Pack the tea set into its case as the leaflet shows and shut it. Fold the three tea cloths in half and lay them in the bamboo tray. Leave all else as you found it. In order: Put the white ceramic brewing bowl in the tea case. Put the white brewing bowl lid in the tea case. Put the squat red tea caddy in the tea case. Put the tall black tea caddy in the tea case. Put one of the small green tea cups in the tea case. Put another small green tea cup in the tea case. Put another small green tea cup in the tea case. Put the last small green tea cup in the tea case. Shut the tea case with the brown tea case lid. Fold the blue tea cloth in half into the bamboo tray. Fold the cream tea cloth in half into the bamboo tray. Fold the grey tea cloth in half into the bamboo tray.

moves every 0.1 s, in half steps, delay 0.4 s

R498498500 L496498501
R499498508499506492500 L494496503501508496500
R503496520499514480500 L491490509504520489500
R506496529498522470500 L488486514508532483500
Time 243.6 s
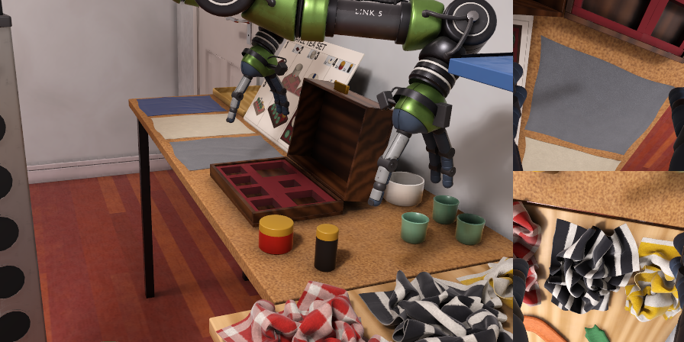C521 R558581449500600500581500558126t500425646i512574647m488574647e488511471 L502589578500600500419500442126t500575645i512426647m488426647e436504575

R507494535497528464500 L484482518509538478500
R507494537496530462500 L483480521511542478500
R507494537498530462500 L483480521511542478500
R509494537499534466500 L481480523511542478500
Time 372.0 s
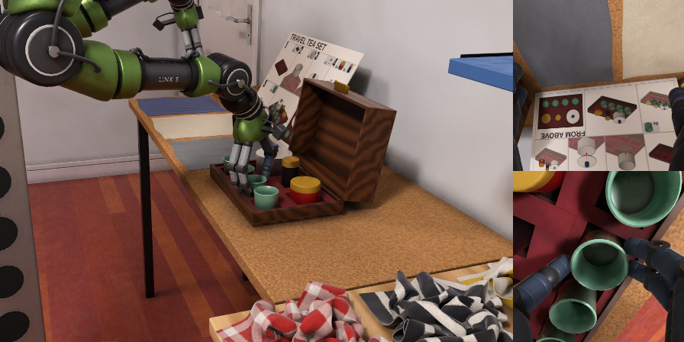C521 R501610522507600498438503422047t500468645i512531646m488531647e422535455 L463568623526597502490500599126t500575645i512426647m488426647e379541564

hold
R500494498 L498494498
R500482498e500482500 L498482498e498484498
R500464498e500464498 L500464498e498464500
R498444500e500448498 L500446498e500448500
R498432500e500442498 L498434498e502442502
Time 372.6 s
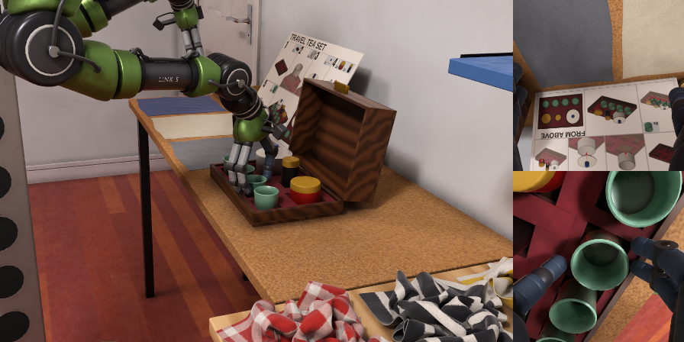C521 R501610522507600498438503422058t500462645i512537646m488537647e422535455 L463568623526597502490500599126t500575645i512426647m488426647e379541564

R498432500e500442498 L498432500e502442502
R498436498e500442498 L498434500e502442500
R498446498e500442500 L498444500e498442498
R500462498e502450502 L498460498e495448497
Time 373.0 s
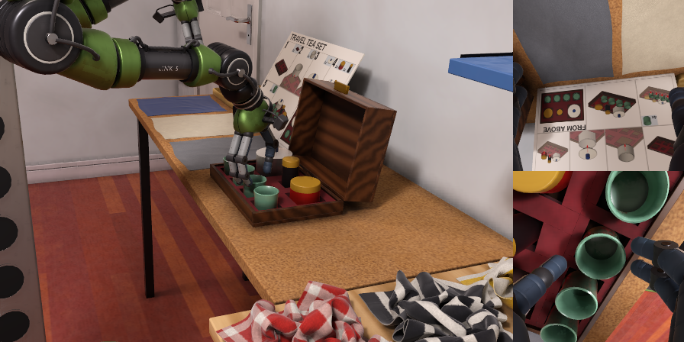C521 R501604522507600498438503422058t500462645i512537646m488537647e422530455 L463562623526597502490500599126t500575645i512426647m488426647e379537564

hold
hold
hold
hold
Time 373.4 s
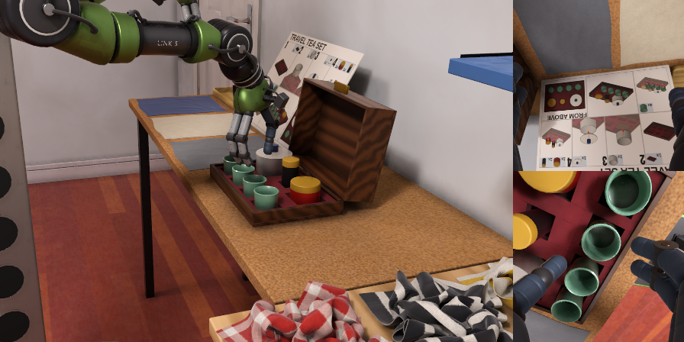C521 R501594522507600498438503422058t500462645i512537646m488537647e422521455 L463552623526597502490500600126t500575645i512426647m488426647e379527565

R511488494500488500500 L509500495496494499500t500496500i500504500m500504500
R522480487498476502500 L519504489492488497500t500488500i500512500m500512500
R536474481499464504500 L530508482485482494500t500488500i500512500m500512500
R541470478501458504500 L535510477481478493500t500489500i500511500m500511500
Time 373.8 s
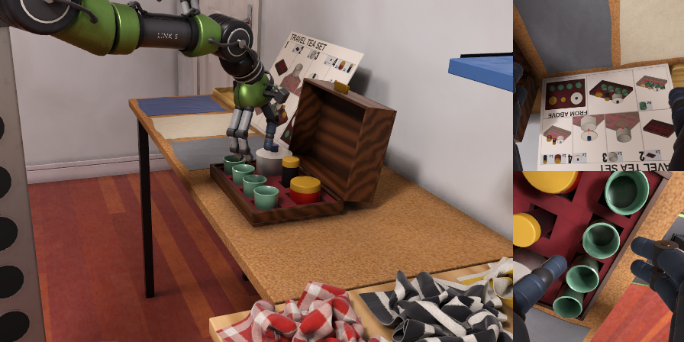C521 R501592522507600498438503422058t500462645i512537646m488537647e422517455 L463551623526597502490500599126t500575645i512426647m488426647e379523564

R545472475501454504500 L539510474479474493500t500489500i500511500m500511500
R544474471501452504500 L540510472477472493500t500489500i500511500m500511500
R542478470497450505500 L542510470477472493500t500489500i500511500m500511500
R539484466492452503500 L542510468477472493500t500489500i500511500m500511500
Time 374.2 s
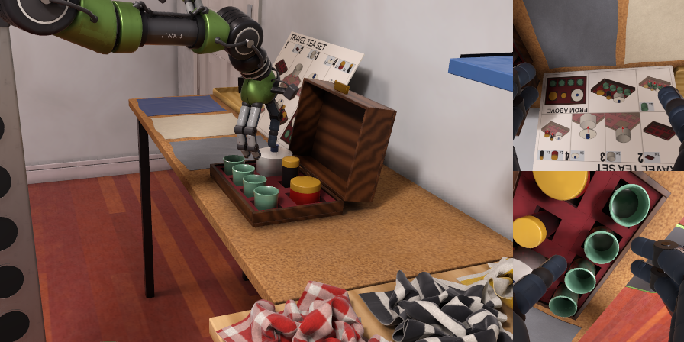C521 R504590521506600497446501416058t500462645i512537646m488537647e422518459 L466551621527596500485504599111t500565646i512437647m488437647e381523565

R537488464486452502500 L544508467477472493500t500489500i500511500m500511500
R537490462482454501500 L541508466477472493500t500489500i500511500m500511500
R537492460480454501500 L543506465477472493500t500489500i500512500m500512500
R536492458480456501500 L541506464477472493500t500488500i500512500m500512500
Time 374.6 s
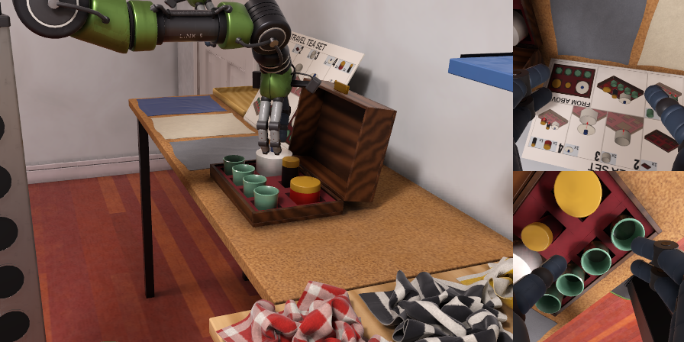C521 R512586516504600498472499404058t500462645i512537646m488537647e424520467 L473554617532594492470518593082t500550646i512451647m488451647e386523568

R536494456480456501500 L541504464477472493500t500493499i500506499m500506499
R536494456480456499500 L541502464477472493500t500497500i500503500m500503500
R534494455480456499500 L545500459479470493500t500493498i500505499m500505499
R532494455480456499500 L546500457483468494500t500485496i500512498m500512498
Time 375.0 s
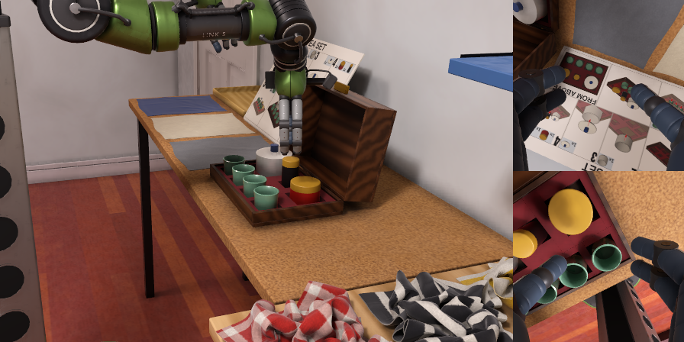C521 R517585511505599491495492401058t500462645i512537646m488537647e431522472 L480555612536592486458529586059t500539646i512463647m488463647e391523570

R532496455480456501500 L548498453485466494500t500496499i500503499m500503499
R530496455480456501500 L551498448487466496500t500505502i500497501m500497501
R528496457480454499500 L551498446489466496500
R524496458480454499500 L552498444489466496500t500505501i500497501m500497501
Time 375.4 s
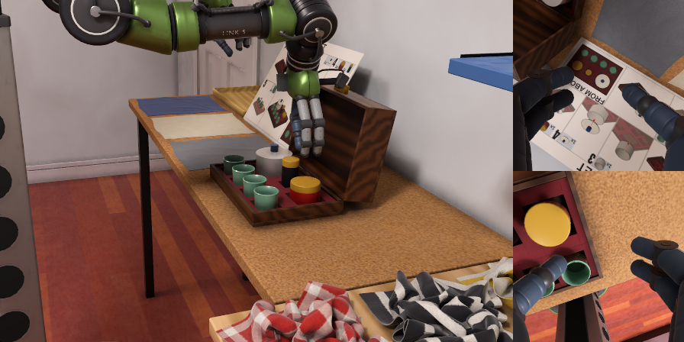C521 R524584503509598481522480405058t500462645i512537646m488537647e438523475 L488556605543588481445542572040t500528645i512471646m488471646e396522572

R521496461480456499500 L552496444489466496500
R517496463480456501500 L552496442489464496500
R513496468482456501500 L552496442489464496500
R510496470486454498500 L552496442489464496500
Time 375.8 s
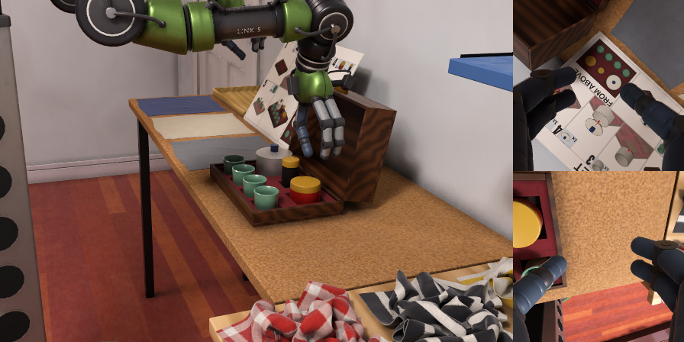C521 R529583496515595474544470416058t500462645i512537646m488537647e444523476 L497556597549586484434548558040t500529646i512472647m488472647e400522572

R508496473492454497500 L552494440487466496500
R506496473495452497500 L552494440487466496500
R504496475500452498500 L552494438487466496500
R502498475502452498500 L552494440490464497500
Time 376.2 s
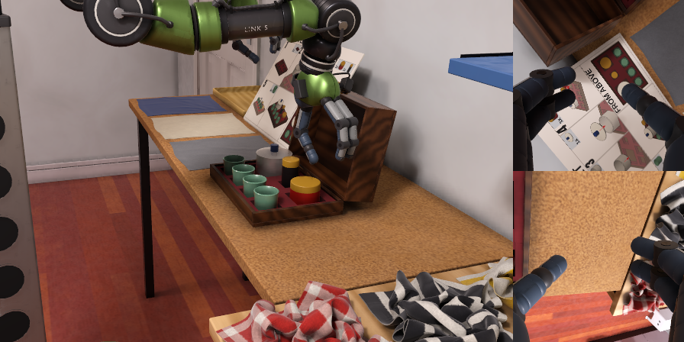C521 R533583490523592469563461432058t500462645i512537646m488537647e446523477 L506555589553584490425553541041t500530645i512471647m488471647e406521571

R502498475502452498500 L556494437492464501500
R502498475502450498500 L557492435493466507500
R504496475502450498500 L561492433493466509500
R505496477502452498500 L561492433494466511500
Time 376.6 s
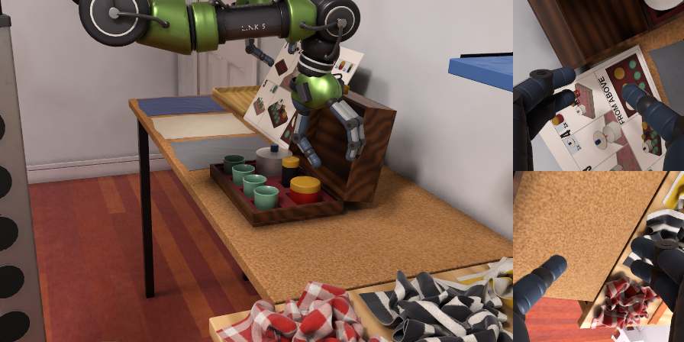C521 R534583486531591473576459450058t500462645i512537646m488537647e445523477 L513555580556582494421556525042t500530645i512471647m488471647e412519570

R503496477502452498500 L559490431494466511500
R501496480502452498500 L557488431494466511500
R499496480502450498500 L553490434492468511500
R499496480502450498500 L550492440494468511500
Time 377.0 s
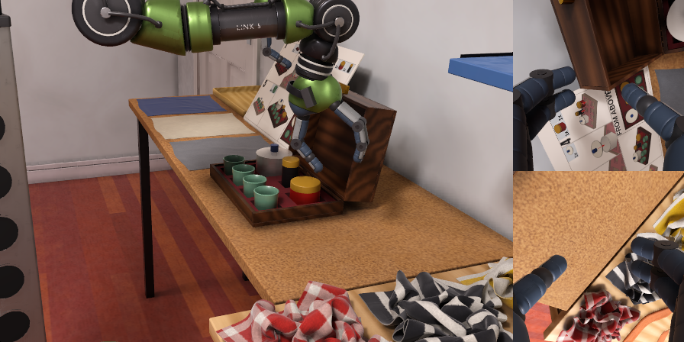C521 R535582482539591485587458474058t500462645i512537646m488537647e443523477 L524554569554584503416554504042t500530645i512471647m488471647e422515567

R499498480502452498500 L545500445494472511500
R499498482502452498500 L539508452496476511500
R499498482502452498500 L530516459496482511500
R498498484502452498500 L524522468495486509500
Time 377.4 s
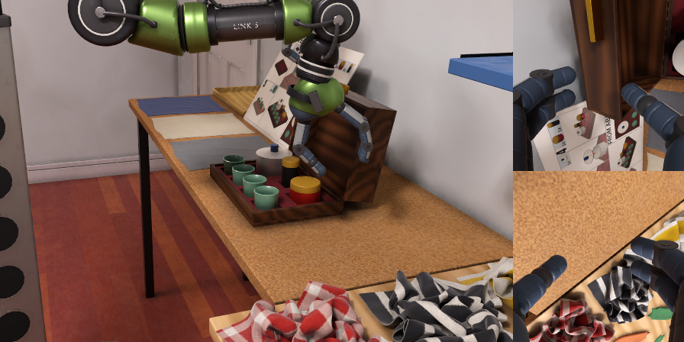C521 R536582479542591497591458498058t500462645i512537646m488537647e442523477 L534553559548587509414548486042t500530645i512471647m488471647e435508563

R496496484502452498500 L518524473495490509500
R496496486502450498500 L515524478497492507500
R494496487502450498500 L512520482497494505500
R494498487502454498500 L506518487499494504500
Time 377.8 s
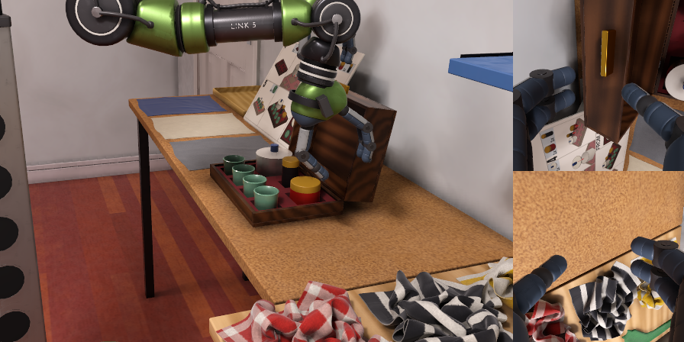C521 R537582476542590510588456521058t500462645i512537646m488537647e442523477 L540554551541591513413543474042t500530645i512471647m488471647e446499559

R493498491500466498500 L503510493
hold
hold
hold
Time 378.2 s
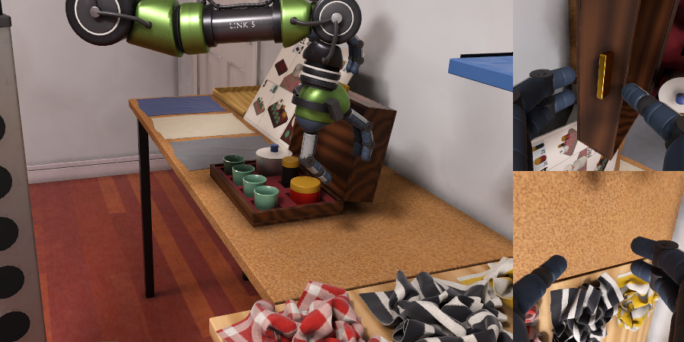C521 R537582474540589521580455541058t500462645i512537646m488537647e442523478 L543558548537592513413539469042t500530645i512471647m488471647e452493558

hold
hold
hold
hold
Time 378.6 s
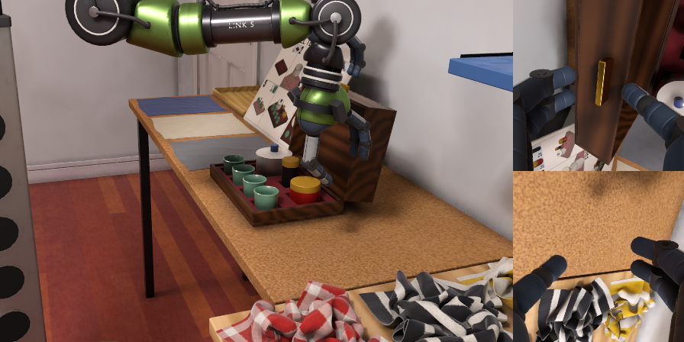C521 R536582473537589526572455552058t500462645i512537646m488537647e442523478 L544560547535593513413538468042t500530645i512471647m488471647e454491557

R498498502
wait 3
L494504499
L490512499
L488518498
L488520498498498500500
L488522498
L490522499
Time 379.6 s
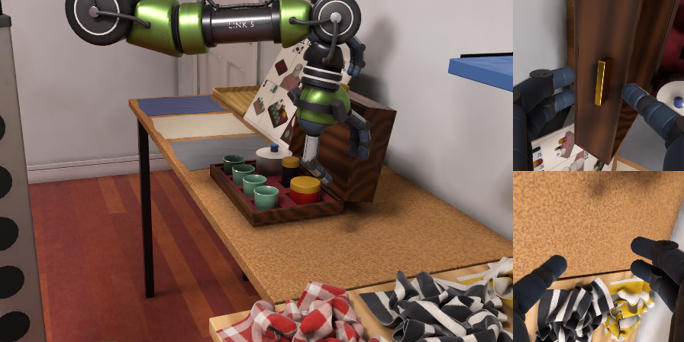C521 R536582474537589526572455552058t500462645i512537646m488537647e442523478 L544560547535593513413538468042t500530645i512471647m488471647e454491557

L490522499
L492518499
L488512498
L483504496
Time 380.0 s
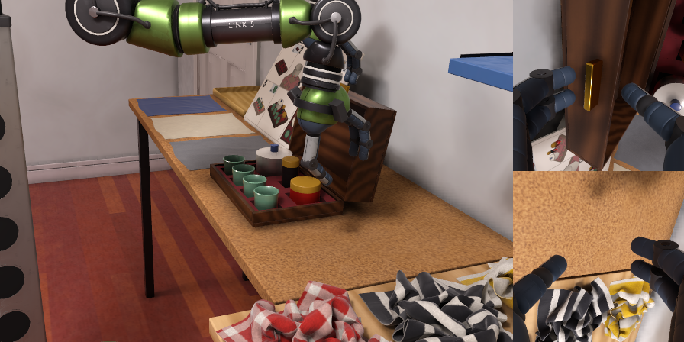C521 R536582474537589526572455552058t500462645i512537646m488537647e442523478 L542564546535593513413537467042t500530645i512471647m488471647e453492557

L481498495
L477494493502500498500
L475492492
L468490488
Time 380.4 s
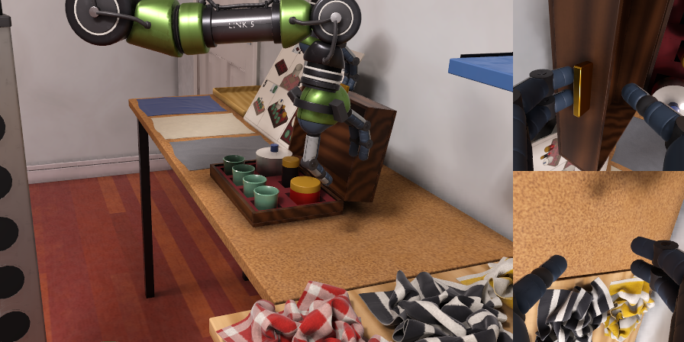C521 R536582474537589526572455552058t500462645i512537646m488537647e442523478 L541567546535593513413537467042t500530645i512471647m488471647e453493557

L462490487
L458490486500500498500
L456490486i500502499m500502499
L455490484
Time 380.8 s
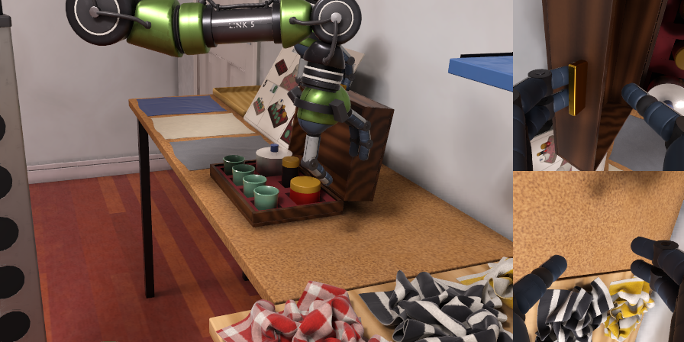C521 R536582474537589526572455552058t500462645i512537646m488537647e442523478 L539566545535593513414538467043t500530645i512470647m488470647e449496557

L455492484502500498500
L453494485
L453496485502500498500
L453498485501500496500
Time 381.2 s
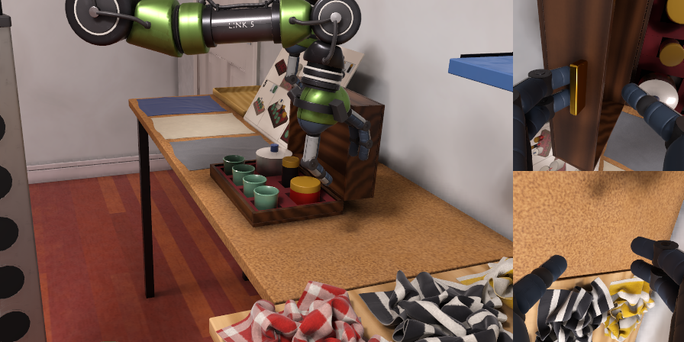C521 R536582474537589526572455552058t500462645i512537646m488537647e442523478 L532565543536592514414539467043t500530645i512470647m488470647e443502556

L458500486
L460500488501500494500i500502500m500502500
L466502489
L471502492501500496500
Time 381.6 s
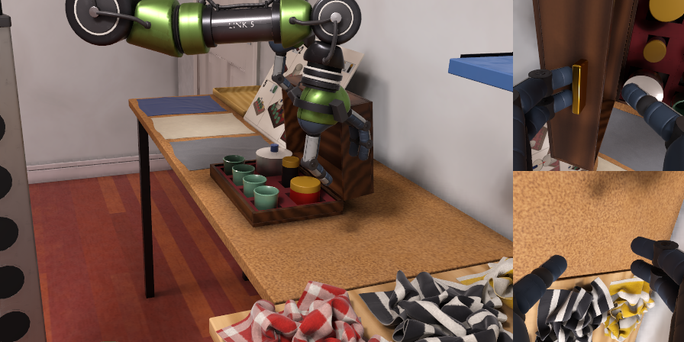C521 R536582474537589526572455552058t500462645i512537646m488537647e442523478 L526564540537592514414540467042t500530645i512471646m488471646e436507556

L479502493501500496500i500501500m500501500
L483502494
hold
L492498499
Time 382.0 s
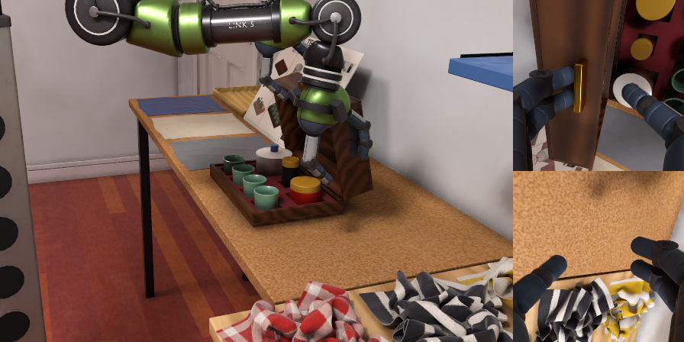C521 R536582474537589526572455552058t500462645i512537646m488537647e442523478 L520564538540591515415542468041t500530645i512472646m488472646e429511556

hold
hold
hold
hold
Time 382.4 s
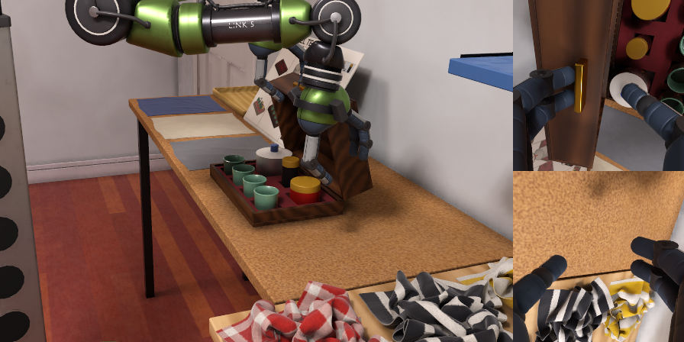C521 R536582474537589526572455552058t500462645i512537646m488537647e442523478 L518565537541590515416544468041t500530645i512472646m488472646e426512556

Lt500496500
L496498501t500495500i500499500m500499500
L496496499502500498500i500499500m500499500
Lt500495500
L494496499t500495500
L494496501500500498500t500495500
L496496501t500495500
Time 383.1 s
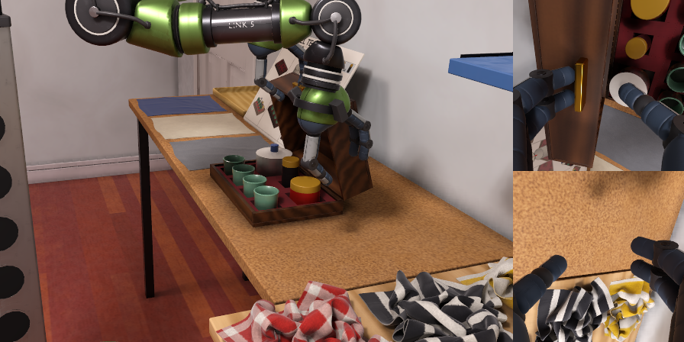C521 R536582474537589526572455552058t500462645i512537646m488537647e442523478 L518565537541590515416544468038t500526645i512471646m488471646e426513556

L496496501500500498500t500495500
Lt500495500
Lt500495500
Lt500495500
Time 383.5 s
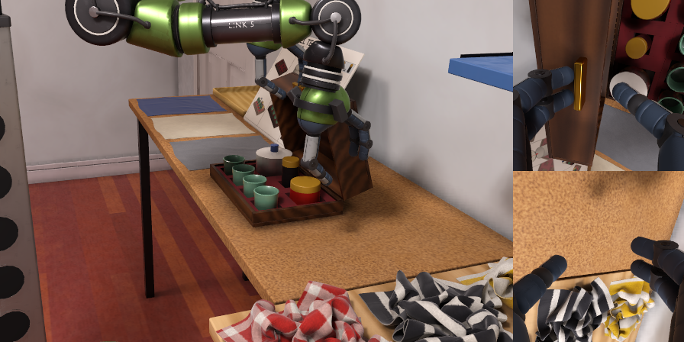C521 R536582474537589526572455552058t500462645i512537646m488537647e442523478 L517564537542589516416545468033t500521645i512470647m488470647e425513556

Lt500495500
Lt500495500
Lt500495500
Lt500495500
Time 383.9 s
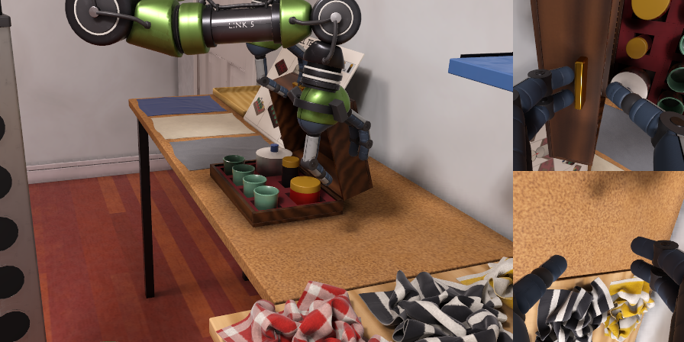C521 R536582474537589526572455552058t500462645i512537646m488537647e442523478 L517564537542589516417545468027t500515645i512470647m488470647e425513556

Lt500499500
Lt500498499i500503500m500503500
Lt500495497i500506499m500506499
Lt500492495i500509498m500509498
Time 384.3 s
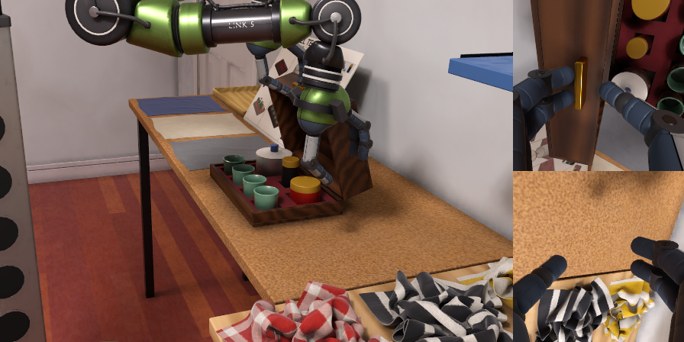C521 R536582474537589526572455552058t500462645i512537646m488537647e442523478 L517564537542589516417545468021t500509645i512470647m488470647e425513556

hold
Lt500495498i500506499m500506499
Li500504499m500504499
Lt500509504i500499500m500499500
Lt500511505
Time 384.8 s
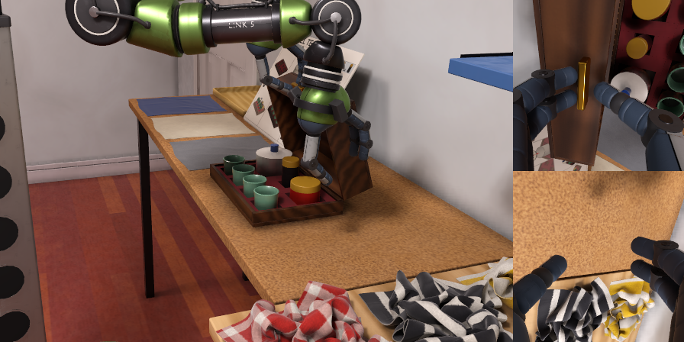C521 R536582474537589526572455552058t500462645i512537646m488537647e442523478 L517564537542589516417545468014t500504644i512473646m488473646e425513556

Lt500511505
Lt500508503i500501500m500501500
Lt500502500i500501500m500501500
Lt500498499
hold
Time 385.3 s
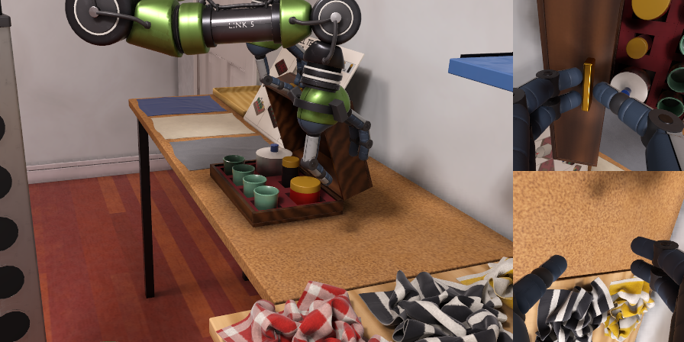C521 R536582474537589526572455552058t500462645i512537646m488537647e442523478 L517564537542589516417545468012t500506644i512477645m488477645e425513556

hold
hold
hold
L496500501
L494502501502502500500
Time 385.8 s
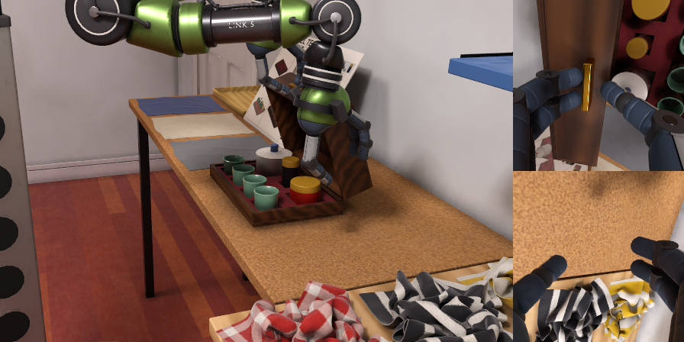C521 R536582474537589526572455552058t500462645i512537646m488537647e442523478 L517564537542589516417545468015t500510646i512477645m488477645e425513556

L490504499502502498500
L485506496503502495500
L479508495503500492500
L475510492503500490500
L470510490504500487500
L468512490504500485500
L466514489506500485500
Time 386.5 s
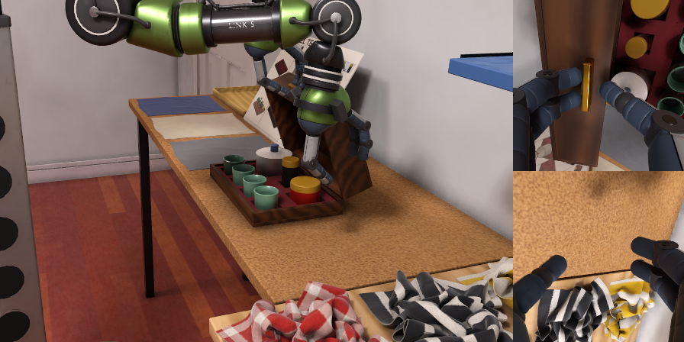C521 R536582474537589526572455552058t500462645i512537646m488537647e442523478 L516565537544588517417547469015t500510646i512477645m488477645e424514556

L464516489506500483500
L464516487506500483500
L462518489506500483500
L464520489506500483500
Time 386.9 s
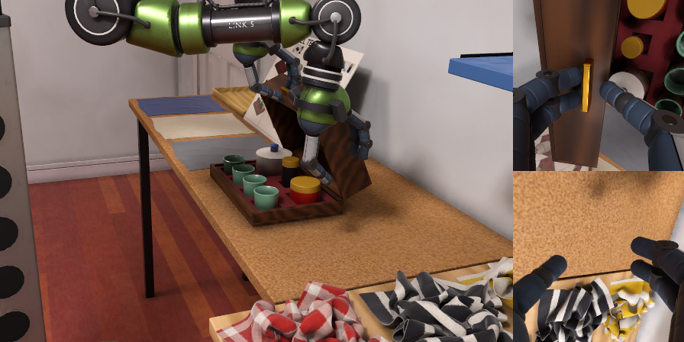C521 R536582474537589526572455552058t500462645i512537646m488537647e442523478 L513566535549585518420552470015t500510646i512477645m488477645e417516556

L464522489506500483500
L466522489507500481500
L466524489507500481500
L466524489507500481500
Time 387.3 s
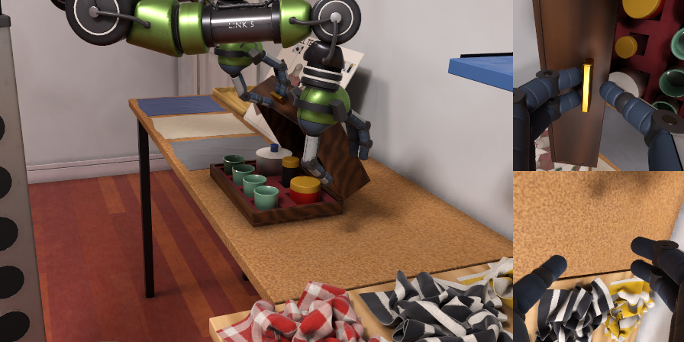C521 R536582474537589526572455552058t500462645i512537646m488537647e442523478 L508569534556580521425560472015t500510646i512477645m488477645e409519557

L468522490506500483500
L473520492506500483500
L475520494504500485500
L479518493504500487500
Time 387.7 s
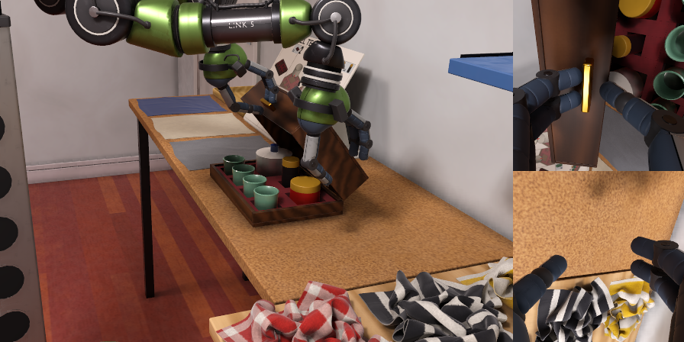C521 R536582474537589526572455552058t500462645i512537646m488537647e442523478 L503573532564573524431568474015t500510646i512477645m488478645e401521559

L481516495503502490500
L485512496503500492500t500499500
L490508497503500493500
L492506499501500496500
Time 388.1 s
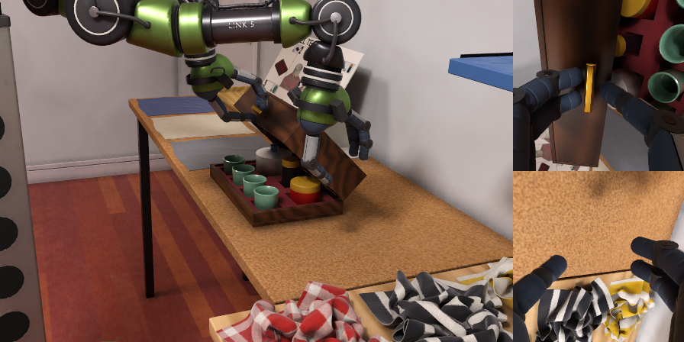C521 R536582474537589526572455552058t500462645i512537646m488537647e442523478 L499576530570566526438575477015t500510646i512478645m488478645e395522561

L494502499
hold
hold
Lt500499499
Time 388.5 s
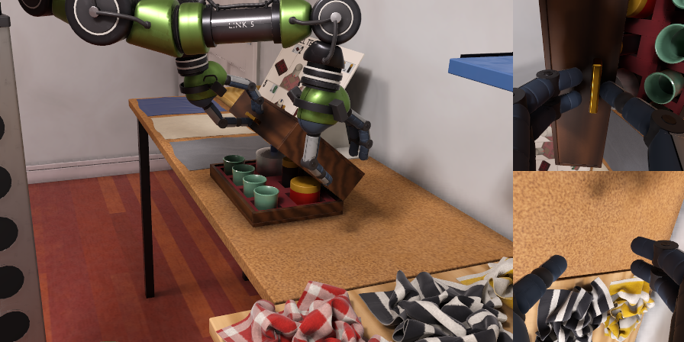C521 R536582474537589526572455552058t500462645i512537646m488537647e442523478 L497578529573562528442578478015t500509646i512478645m488478645e392523562

hold
Li500492502m500492502
hold
Li500492502m500492502
Li500492501m500492501
Lt500499501i500492501m500492501
Li500492501m500492501
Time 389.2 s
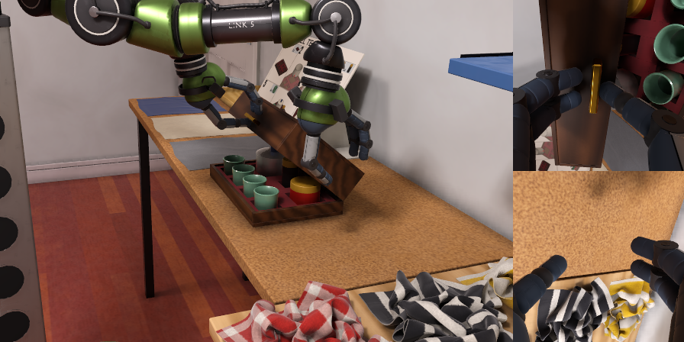C521 R536582474537589526572455552058t500462645i512537646m488537647e442523478 L496579529574562528442579478016t500509645i512476646m488476646e391523562

Li500492501m500492501
Li500491500m500491500
Lt500500499i500491500m500491500
Li500491500m500491500
